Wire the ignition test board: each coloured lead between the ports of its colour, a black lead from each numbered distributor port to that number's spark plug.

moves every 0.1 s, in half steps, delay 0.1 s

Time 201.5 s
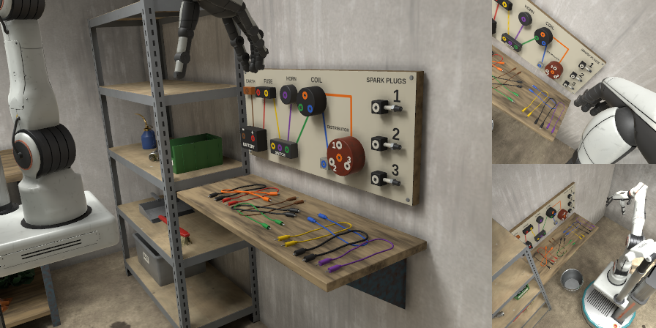C515 R484507488500600500585500553136t521485675i530648677m506649678r482650673l460647646e372462518

hold
B502496500
B506484500
R502500498 B512469500
B517457500
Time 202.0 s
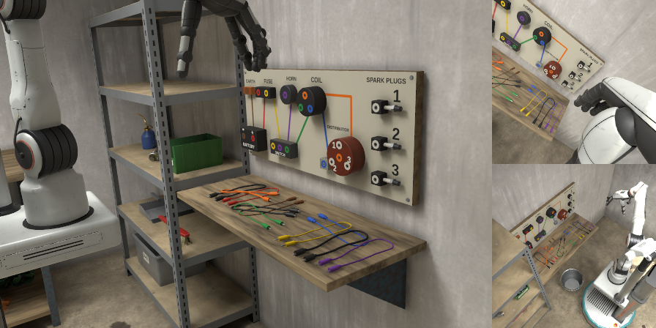C515 R487507486501600500585500553136t521484675i530648677m506649678r482650673l460647646e374462517

B520449501
B520448501
B518453500
B514464500
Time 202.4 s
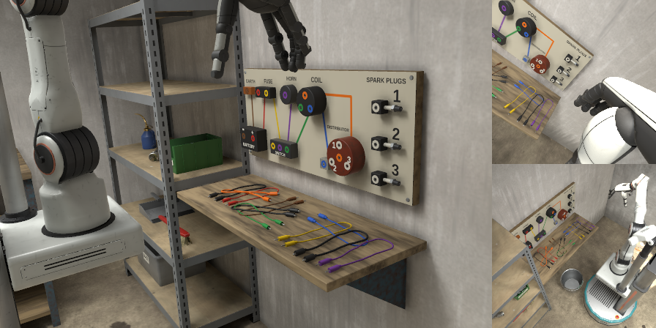C515 R506507472500600500585500553136t521484675i530648677m506649678r482650673l460647646e392462503

B508475502
hold
hold
hold
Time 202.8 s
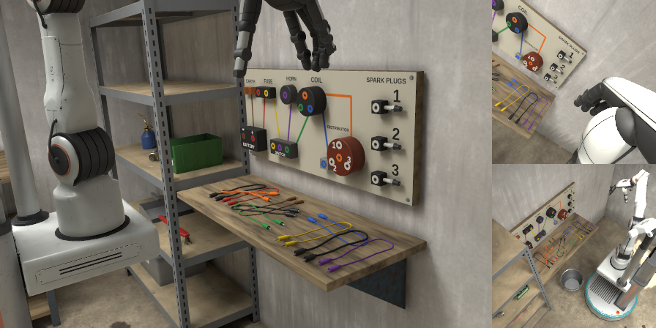C515 R514507467500600500584500553136t521484675i530649677m506649678r482650673l460647646e402462496

hold
hold
hold
hold
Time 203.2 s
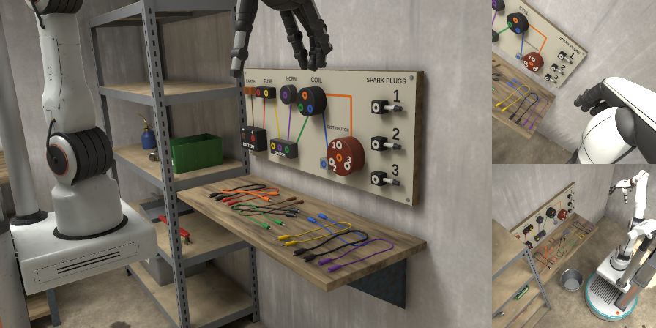C515 R513507467500600500585500553136t521484675i530649677m506649678r482650673l460647646e401462496

hold
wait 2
Ri498500500m500486500r500495501
Ri495500500m500452489r500467498l501482507
Ri493500499m502423458r502419471l506440505
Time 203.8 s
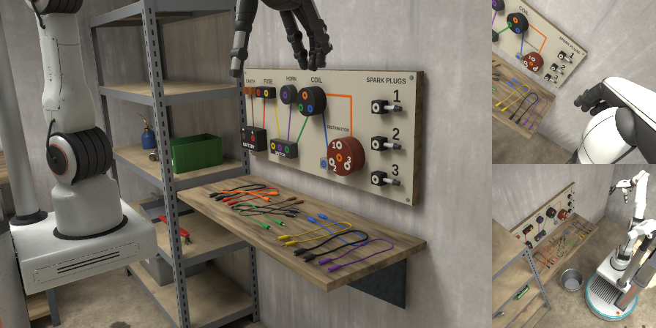C515 R513507467500600500585500553136t521484675i530649677m506647678r482649673l460647646e401462496

Ri494500499m503432435r503416436l510412472
Rm504463446r502446429l508430436
Rm502490473r502484455l503468438
Rm500497490l501497468
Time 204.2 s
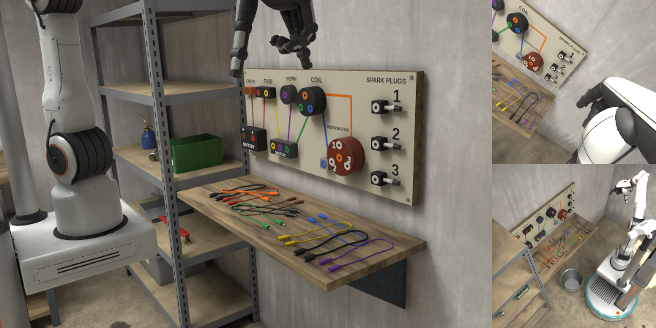C515 R513507467500600500585500553101t521484675i522648676m509564618r485557615l469557621e401462496

Rm500499493r501500497l500501490
Rr500500497l500501496
Rr500500497l500501496
Rr500500497
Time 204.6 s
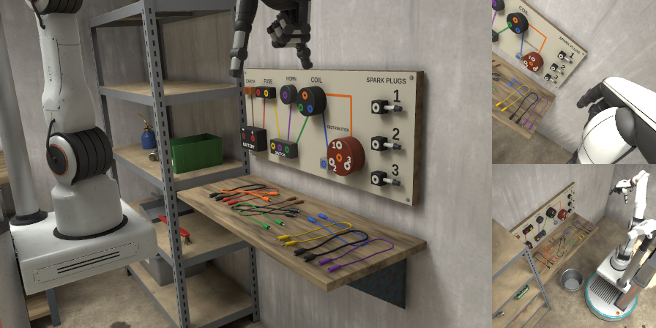C515 R513507467500600500585500553100t521484675i522648676m509562606r486556599l469555587e401462496

Rr500500497
Rl501500500
Rr500501498
hold
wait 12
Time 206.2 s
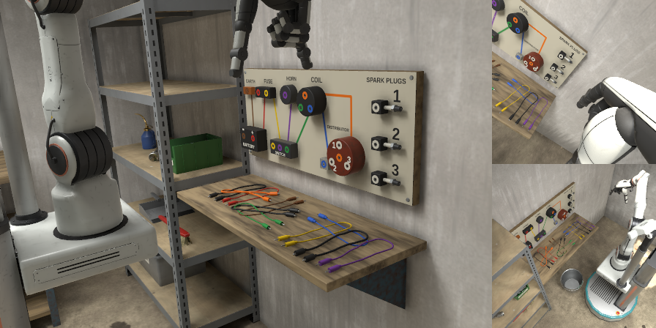C515 R513507467500600500585500553100t521484675i522648676m509562605r486557594l470555585e401462496

hold
hold
hold
hold
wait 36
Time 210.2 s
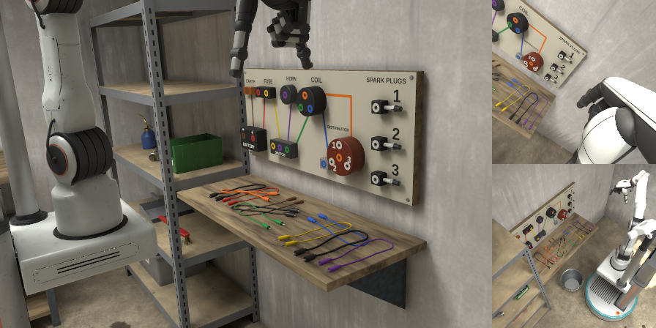C515 R513507467500600500585500553100t521484675i522648676m509562605r486557594l470555585e401462496

hold
hold
hold
hold
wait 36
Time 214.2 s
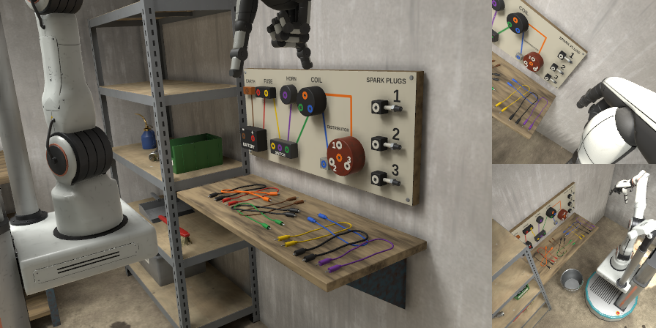C515 R513507467500600500585500553100t521484675i522648676m509562605r486557594l470555585e401462496

hold
hold
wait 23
R501516510t500505501i500487502
R505534525t500511501i500482502
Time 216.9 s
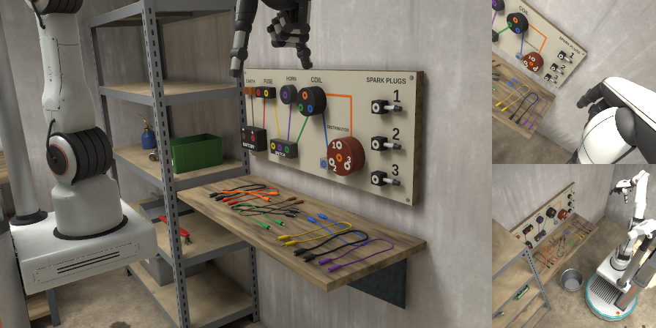C515 R513507467500600500585500553100t521484675i522648676m509562605r486557594l470555585e401462496

R509552540502500500500t500512501i500482501
R510562548504502501500t500513500i500487500
R511572556506504501500t500512500i500487500
R512582562508506501500t500513500i500486500
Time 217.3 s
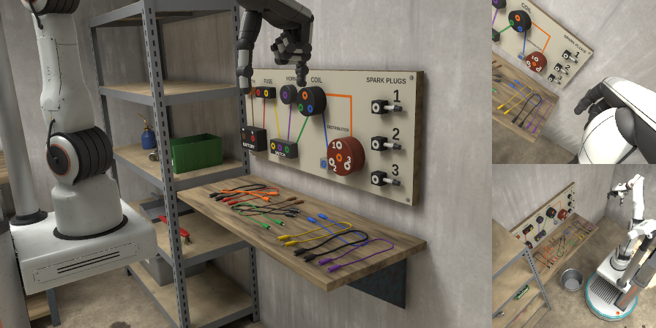C515 R515517476499600501585500553076t522498677i522628678m509562605r486557594l470555585e398462498

R512584564510506499500t500513500i500487496
R512584564510506499500t500512500i500488488
R512584564510506499500t500511499i501488480
R511586566510506501500t500510495i502489483
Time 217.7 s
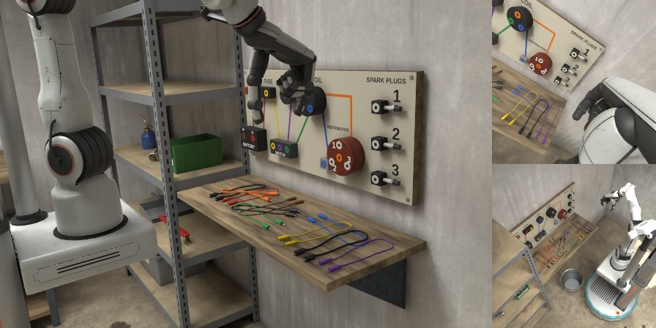C515 R517535490498600507587499549051t522513677i522610673m509562605r486557594l470555585e396462498

R511586566510506501500t500510488i502490491
R513586566510506499500t501509483i502489498
R515586567510506499500t500506488i500495500
R515584567510506499500t501508489i500495500
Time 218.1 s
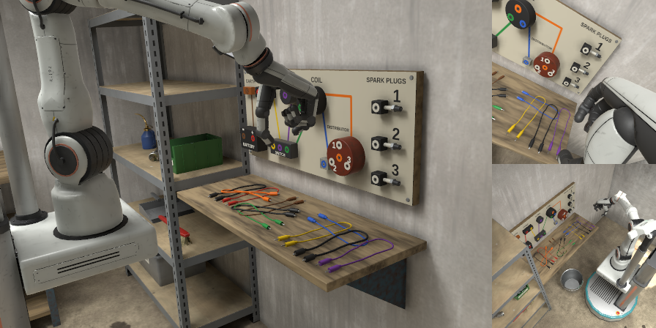C515 R520553506496599514589498545030t522527666i524596657m509562605r486557594l470555585e399462497

R519580567510506499500t502511494i500496500
R523580570510506499500t502510496
R529580570510506499500t501507499
R529578568510506499500
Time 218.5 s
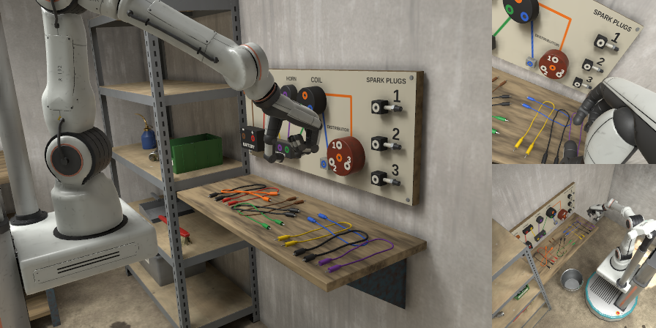C515 R524571521495598521591496541016t524538655i525590657m509562605r486557594l470555585e408462496

R529574566510506499500t500502500
R528570564510506499500t500502500
R526568564508506499500t500502500
R526566560508506499500t500500499i500497499r500500499
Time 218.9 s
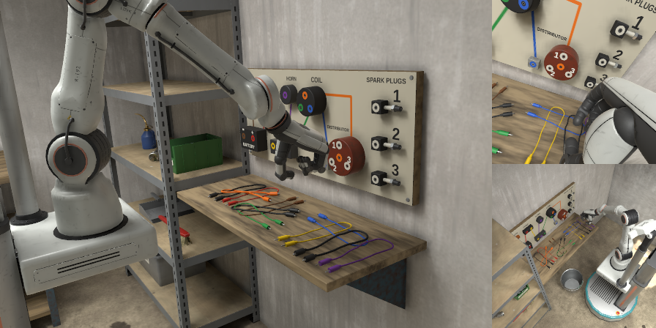C515 R530587537493596527593496538012t524542655i525590657m509562605r486557594l470555585e424465497

R525560556508506497500t501504498i501493497m500500497r500501496l500501497
R525562556510506497500t500501500i500499500m500500501r500500499l500500499
R525562558508506499500i500502500m500500501r500500501l500500501
R527562558508506499500l500499502
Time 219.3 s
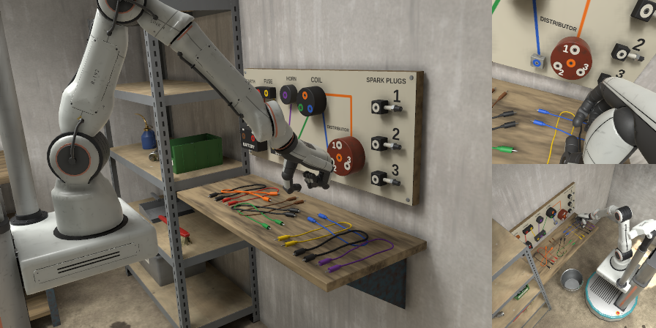C515 R535601550494594532594494534007t525545654i525585655m509561603r486557592l470556583e438470502

R528566560510506499500
R527570558510506499500
R523574552508506499500
R519574541508506499500
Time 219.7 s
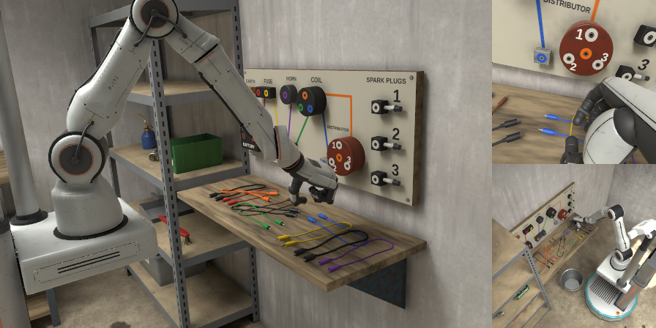C515 R541615564493592538595494530010t524544655i525589656m509561605r486557594l469555585e452479508

R513564524
R509550509
R504526503502502498500
R502508498
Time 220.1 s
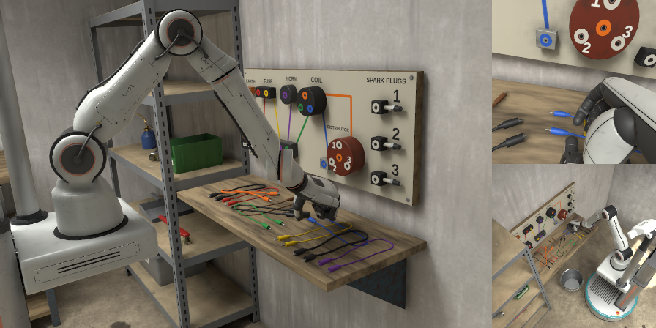C515 R543629571494591541596494528010t524544655i525589656m509561605r486557594l469555585e462489513

hold
hold
hold
hold
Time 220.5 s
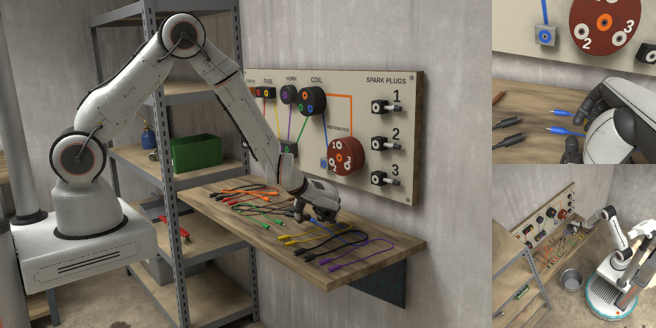C515 R544630571494591542596493527010t524544655i525589656m509561605r486557594l469555585e463490513

hold
R498498498
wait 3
R500500500
R501502504500502502500
R501502506
R501502508500500502500
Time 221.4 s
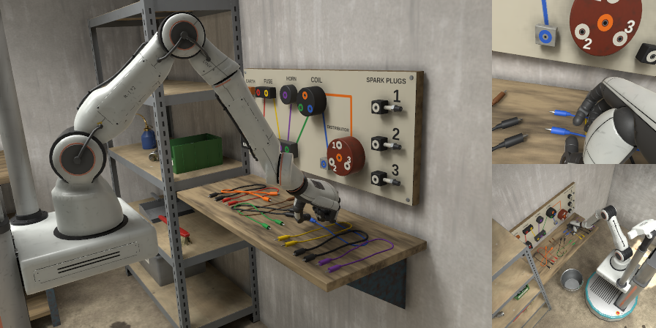C515 R544630571494591542596494527010t524544655i525589656m509561605r486557594l469555585e463490514

R501502508500500502500
R501504508500500502500
R501504506500500502500
R501502508499502504500
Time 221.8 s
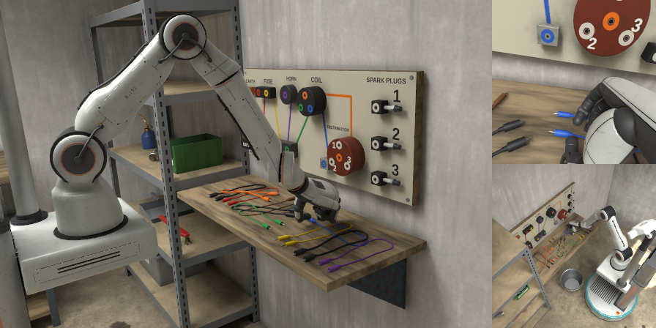C515 R544631574493591541596496527010t524544655i525589656m509561605r486557594l469555585e463491515

R501502508
R499504508500500502500
R499506506500500502500
R499508504500500502500
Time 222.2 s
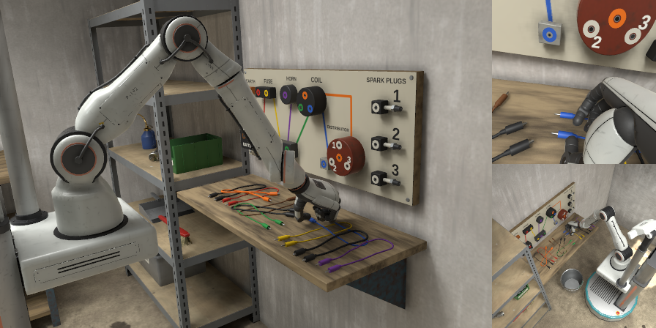C515 R544632576491591541597498526010t524544655i525589656m509561605r486557594l469555585e464491516

R500510502500500502500
R500510502
R500510500
R498510498
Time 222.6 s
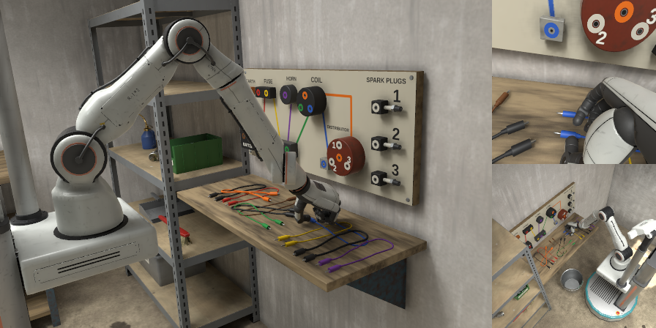C515 R544634577489591541597500526010t524544655i525589656m509561605r486557594l469555585e465493517

R498510498
R498510498
R498500498
Ri499500501
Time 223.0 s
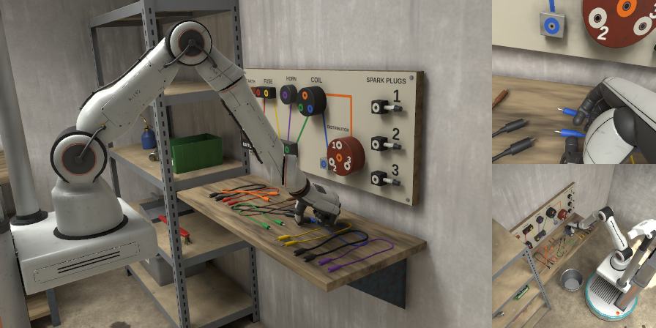C515 R544636577490591541597499526010t524544655i525589656m509561605r486557594l469555585e466494518

hold
hold
Ri500499500
hold
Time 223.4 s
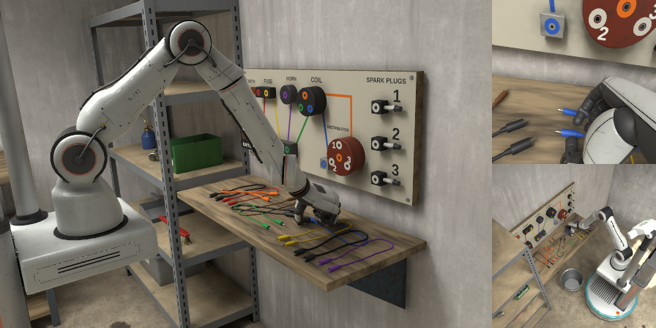C515 R544635577490591541597499526010t524544655i525589657m509561605r486557594l469555585e465494518

hold
hold
R498500500t500505500i501495500
hold
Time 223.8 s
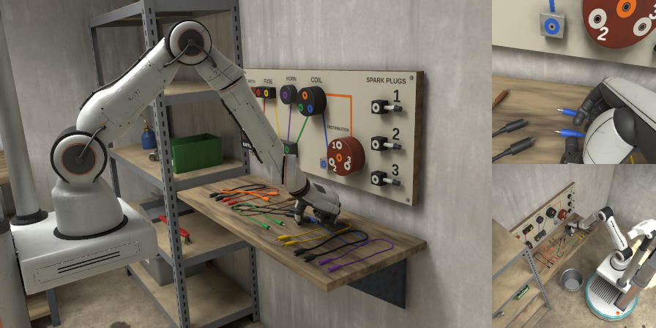C515 R544635577490591541597499526010t524544655i525589657m509561605r486557594l469555585e465494518

Ri501495500
Rt500503500i500495500
Ri500495500
Rt500503500i500495500
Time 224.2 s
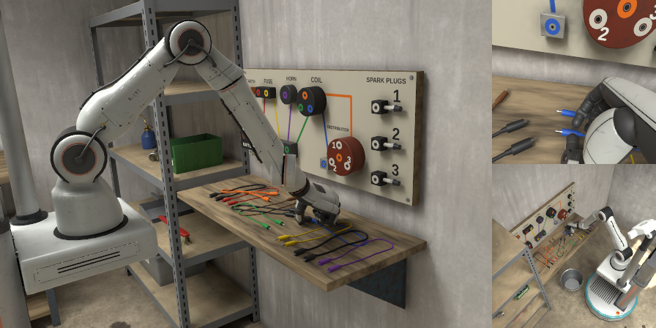C515 R544635577490591541597499526003t524549655i526584657m509561605r486557594l469555585e465494518

Rt500503500i501495500
Rt500499500i501495500
Rt501504497i501495497m500501499r500500499l501500499
Rt502515492i502487491m500500496r500500496l501501497
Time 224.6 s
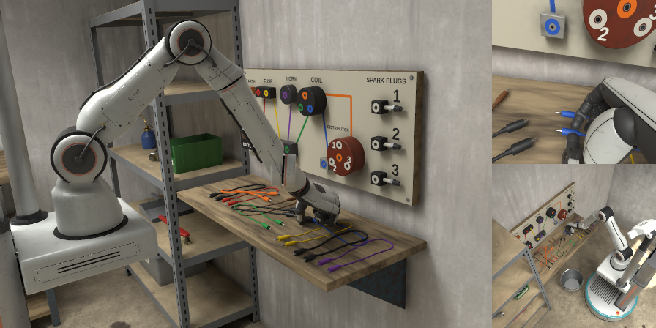C515 R544635577490591541597499526000t524550655i526579658m509561605r486557594l469555585e465494518

Rt503525487i504480486m500500495l501501496
R500502498t503526486i505478486m500500495r500500496l501501496
Rt503526486i505477485m500500495r500500496l501501496
R498502500m500500496r500500496
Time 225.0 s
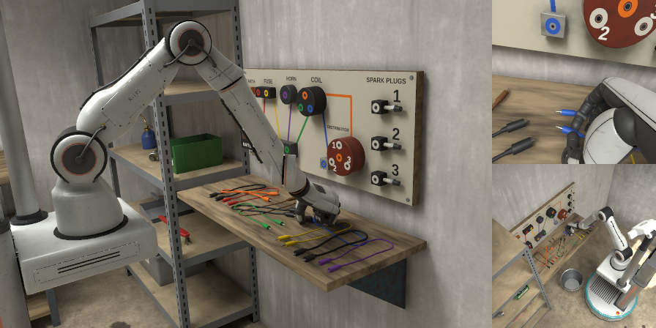C515 R544636577490591541597499526000t525552654i526578656m509562600r486557590l470556581e465494518

Rm500500496r500501496l500501497
Rm500500496r500501496l500501497
hold
Rm500500496r499501496l500501497
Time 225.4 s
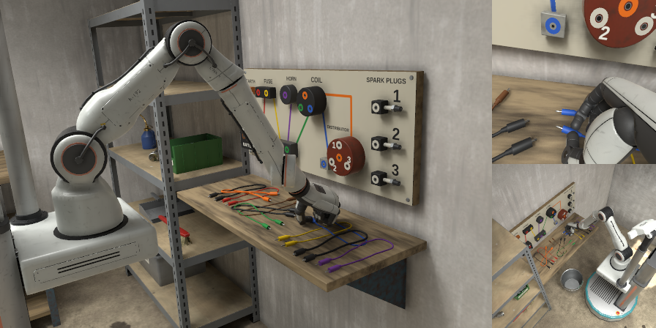C515 R544636577490591541597499526000t525552654i526578656m509562594r486557585l470558576e465494518

hold
Rm500501497r499501497l500501497
hold
Rm500502498r500502498
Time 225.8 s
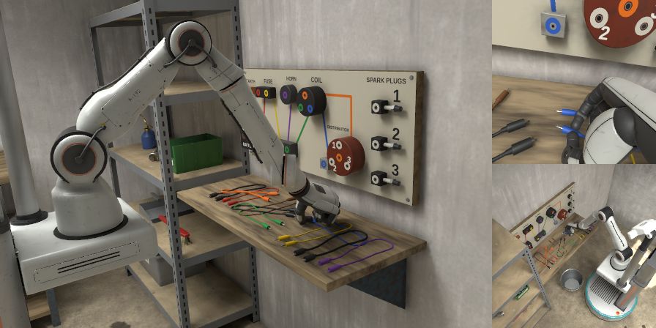C515 R544636577490591541597499526000t525552654i526578656m509562591r486558581l469559573e465494518

hold
hold
R491482493r499502499
R482464487
R478440483
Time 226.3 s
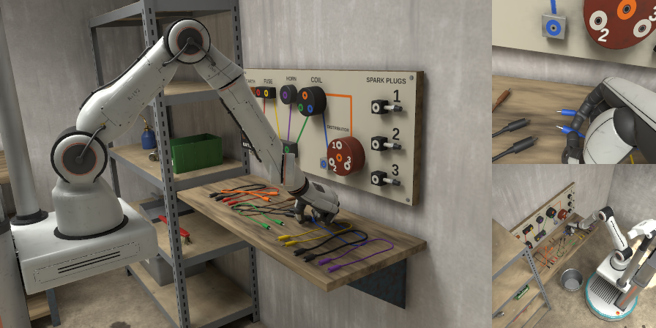C515 R543633577490591541597499526000t525553655i526578657m509564589r486560580l469559572e464493518

R478428481
R486418484
R494420487500500502500
R503426492
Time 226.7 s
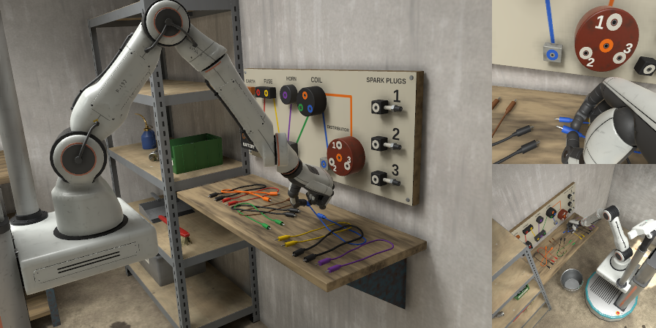C515 R539618574490591541597499526000t525553655i526578657m509564589r485561579l469559572e455482514

R507432493
R509438493
R509438495
R509436495500500500500
